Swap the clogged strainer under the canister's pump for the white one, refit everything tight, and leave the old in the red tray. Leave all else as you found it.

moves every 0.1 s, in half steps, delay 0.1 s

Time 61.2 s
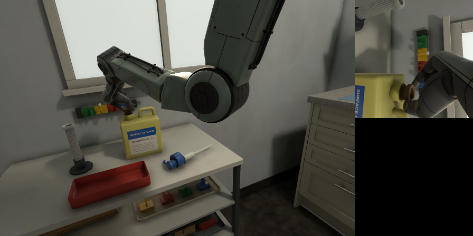C520 R442545430532577556413500549019t520531648i520583650m508553576r487550568e517519335

R500414500500502500500
R500408500
R500410500
R500410500
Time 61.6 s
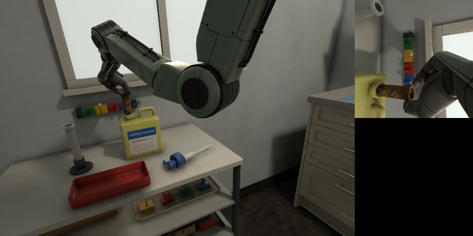C520 R442529430532577556413500550019t519531648i520583650m508553576r487551568e513517337

R500410500
R499414502
R500420500
R501438498497502501500
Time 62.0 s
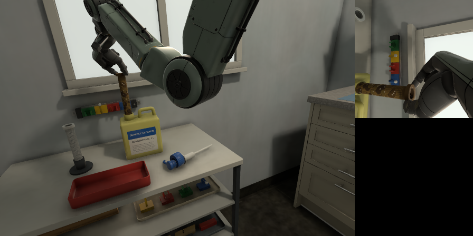C520 R442509430531577556413500549019t519531648i520583650m508553576r487551568e506513343

R499458491495504502500
R501482475489510507500
R498500457481516510500
R500524441475522517500
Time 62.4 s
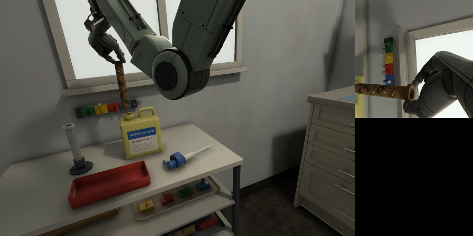C520 R442500426531581549416499554019t519531648i520583650m508553576r487551568e501510346

R501544430471528522500
R503562427470530523500
R502572429472530524500
R503580431474530525500
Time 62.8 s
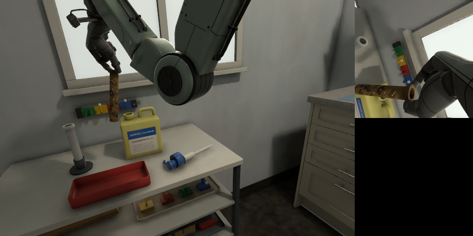C520 R442509412525592528427499568019t519531648i520583650m508553576r487551568e504513342

R503584431475528527500
R505582432479528529500
R508580431479530529500
R508578431481528529500
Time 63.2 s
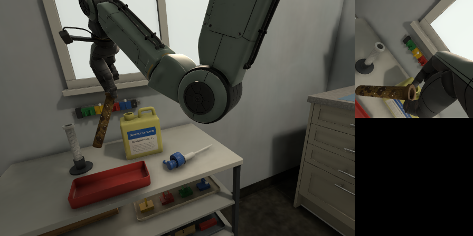C520 R442527396510599507444499583019t519531648i520583650m508553576r487551568e517519331

R506576434483526530500
R505568444489522526500
R503558461491516518500
R502542477494508511500
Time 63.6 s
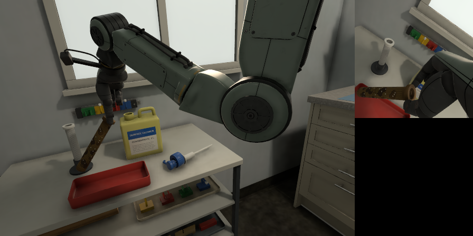C520 R443545380487599495462500593019t519531648i520583650m508553576r487551568e536524318

R501528492
R501516498
hold
hold
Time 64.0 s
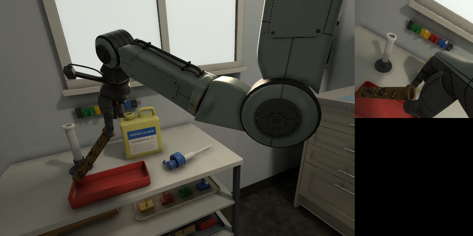C520 R443551378484598493465500594019t519531648i520583650m508553576r487551568e538524316

hold
hold
R500508500
R498520499
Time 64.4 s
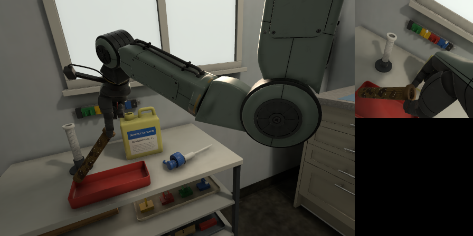C520 R443551378484598493464500593019t519531648i520583650m508553576r487551568e538524316

R496534499
R494546498502500501500
R496550499
R501548498
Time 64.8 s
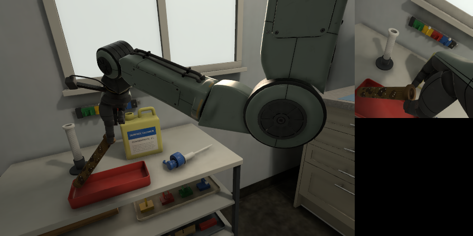C520 R442559378484599494465500593019t519531648i520583650m508553576r487551568e540524315

R508538503501500498500
R517532506502500494500
R524532509503500491500
R530538511507500487500
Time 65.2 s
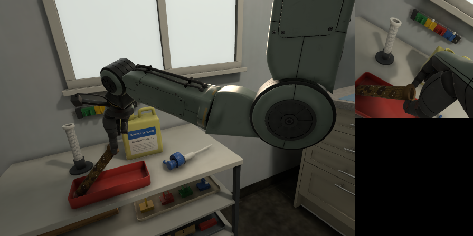C520 R444567378486599495464500593019t519531648i520583650m508553576r487551568e541524315

R529540513507500486500
R528544510505500485500
R524546509505500485500
R522550510505500485500
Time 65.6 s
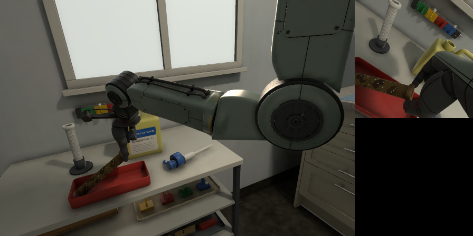C520 R450576381496600499464500593019t519531648i520583650m508553576r487551568e543524314

R518550509507500486500
R515550505507500486500
R511550504505500485500
R508548503505500487500
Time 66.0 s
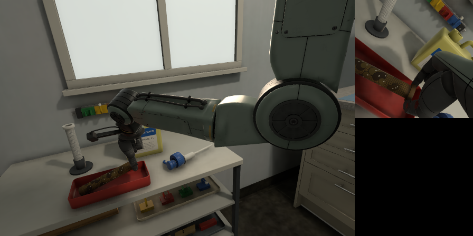C520 R455587383507600503464500593019t519531648i520583650m508553576r487551568e542524314

R506538502503500491500
R504526501503500492500
hold
hold
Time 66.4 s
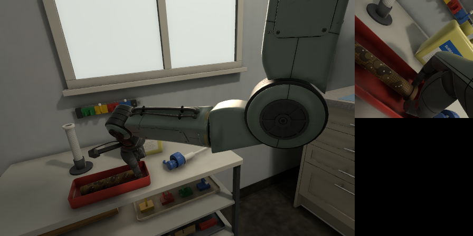C520 R457595383515599506464500593019t519531648i520583650m508553576r487551568e539524316

R500500500
hold
Rt502513497i502487497r500501500
R500498500503500499500t501504499i501495499
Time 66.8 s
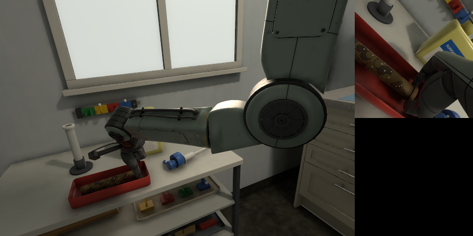C520 R457596383516599506464500593019t519531648i520583650m508553576r487551568e539524316

Rt500499500i500501500r500499500
R498500499501500498500r500499500
Ri500501500
R500500500t500499500
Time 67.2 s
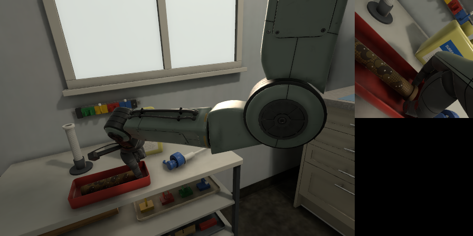C520 R457595383517598507464499593021t520529649i520585650m508553576r487550568e539524316

Rt500497500i500503500
R500498500t500498500i500502500
R500490500t500494500i500505500m500499503r500499502
R500476500t500492500i500507500m500499507r500499506
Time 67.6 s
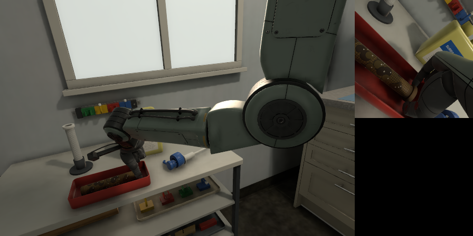C520 R457595383517598507464500593025t519527649i520588650m508553576r487550568e539524316

R500456500t500491500i500508500m500500507r500498509
R500440500i500504500m500500508r500499507
R495436502501498498500m500500506r500500505
R483438505501492496500m500500504r500500503
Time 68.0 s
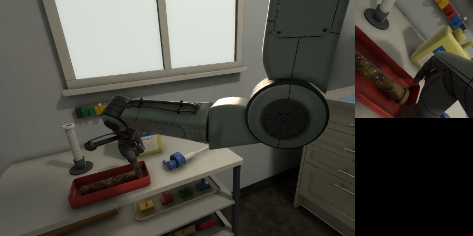C520 R457586383517598507464499593037t519518649i520595650m508552585r487548576e540524315

R459440509503478492500m500500502
R438440514504466489500r500500501
R421440519507460486500
R414440520509454486500
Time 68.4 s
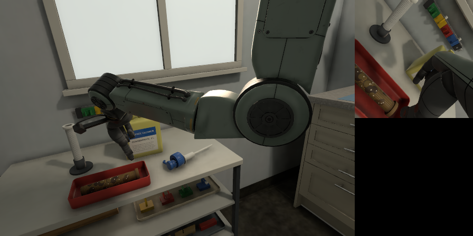C520 R449573385520597512450500587038t519517649i520595650m508552589r487548579e534524318

R413442518511450487500
R413442518513450488500
R414442516514452490500
R414440516516452491500
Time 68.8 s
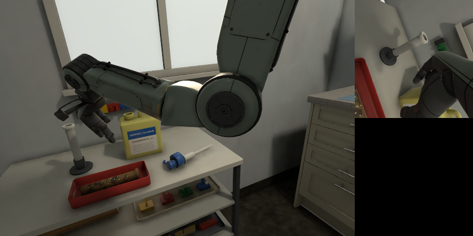C520 R430560390524593528422501563038t519517649i520595650m508552589r487548579e520521324

R416442515518450492500
R416442517519450494500
R419446518520452497500
R423452519520456497500
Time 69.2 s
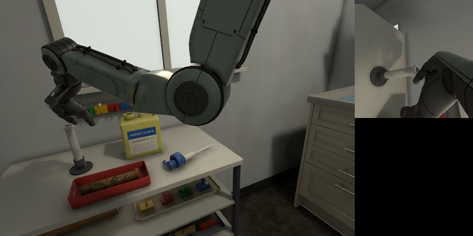C520 R410547395516586548405501530038t519517649i520595650m508552589r487548579e508517329

R434464517518462498500
R448476515515468501500
R466488513509478503500
R480498508506488502500
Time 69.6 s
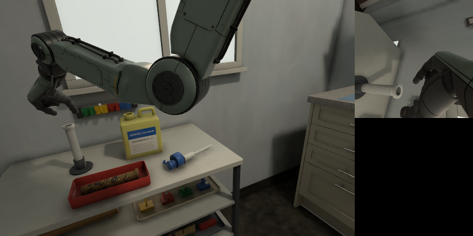C520 R394537400500578563400501499038t519517649i520595650m508552589r487548579e499512334

R492500504
hold
hold
hold
R501510503500498500500
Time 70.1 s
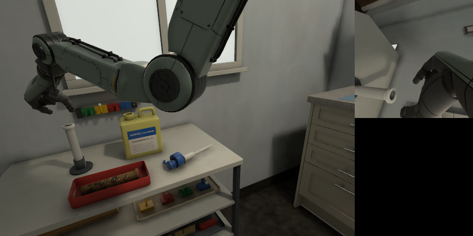C520 R392537400498577564400500496038t519517649i520595650m508552589r487548579e499512334

R500520506
R498536512
R495548515
R496554518
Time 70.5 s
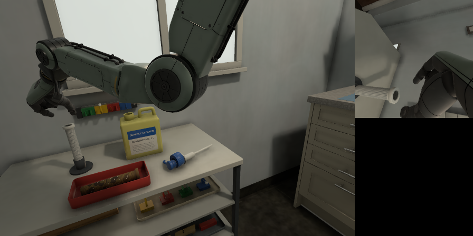C520 R392543402497577564400500495038t519517649i520595650m508552589r487548579e499512335

R498550516
R498538512
R500524506
R501510504
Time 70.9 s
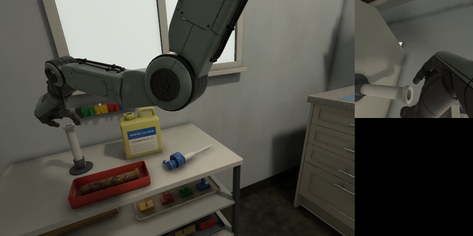C520 R391553405497577564400500495038t519517649i520595650m508552589r487548579e499512336

hold
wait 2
Rt500503500i500497500
Rt500505500i500495500
hold
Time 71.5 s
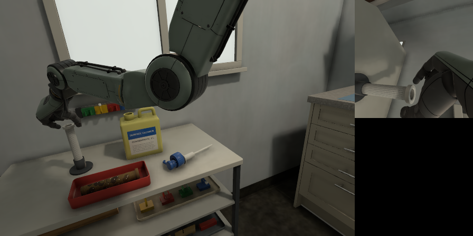C520 R391554406497577564400500495036t519518649i520594650m508552589r487548579e499512336

Rt500504500i500496500
Rt500503500i500496500
Rt500503500i500496500
Rt500504500i500496500
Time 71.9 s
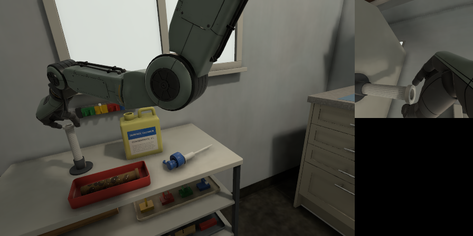C520 R391554406497577564400500495029t519523649i520589650m508552589r487548579e499512336

Rt500504500i500496500
Rt500504500i500496500
Rt500504500i500496500
Rt500504500i500496500
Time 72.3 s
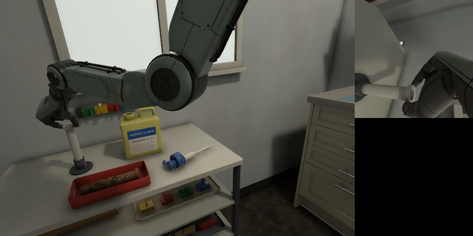C520 R391554406497577564400500495023t519527649i520584650m508552589r487548579e499512336

Rt500503499i500496499
Rt501510498i502489498m500500497r500500497
Rt501517496i502483496m500500496r500500496
Rt501518496i502483496m500500496
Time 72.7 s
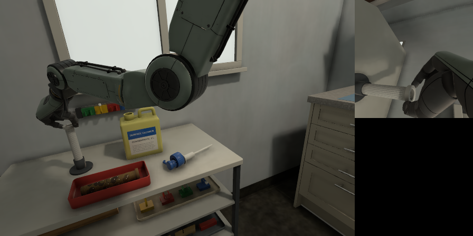C520 R391554406497577564400500495020t520528648i520582650m508552587r487549578e499512336

Rt501520495i502482495m500500496r500500497
Rm500500496r500500497
Rm500500496r500500497
Rt501519496i503481495m500500496r500501497
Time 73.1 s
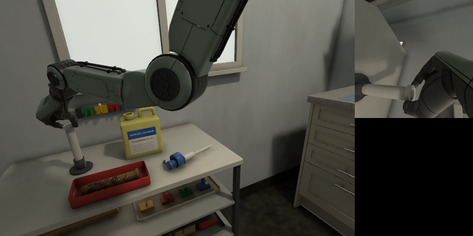C520 R391554406497577564400500495019t520529648i520582650m508552583r487549574e500512336

R500494500
R500484500m500500497r500501497
R500468500
R501454498500498500500m500501498r500501497
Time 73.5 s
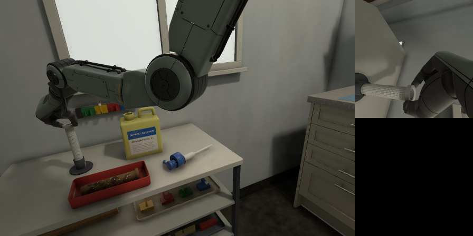C520 R391552406497577564400500495019t519529649i520582650m508552578r487550570e499512336

R500442500
R502438501500500500500
R511436506500504500500
R528436516500510500500
